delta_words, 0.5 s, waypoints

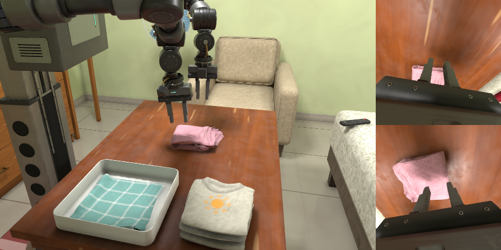R -34 423 923, 11 99 0, -99 11 12, 39. L 56 401 1089, -1 99 -13, 99 -1 -15, 24. Camera 510, 0 44 90, 100 0 0

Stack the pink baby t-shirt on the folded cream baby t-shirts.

R left 10 down 46 away 8 tipnear 1 L left 33 down 6 away 32 tipaway 0
